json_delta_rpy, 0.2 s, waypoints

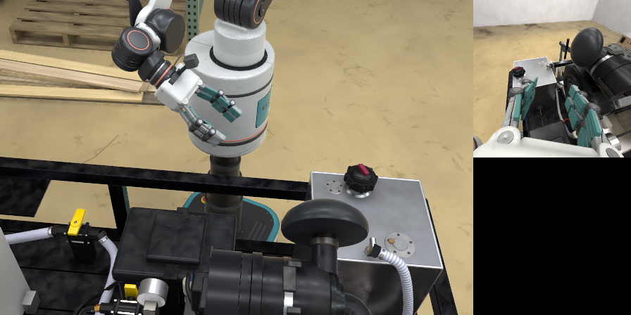R 198 -498 1310, 84 4 -54, -6 -98 -17, 67. Camera 528 -1264 2039, -25 66 -71, 92 40 5

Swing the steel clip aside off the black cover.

{"arm": {"position": {"x": -13.5, "y": -51.7, "z": -12.5}, "rotation": {"roll": -1.6, "pitch": 5.3, "yaw": -4.6}, "grip": 0.50}}
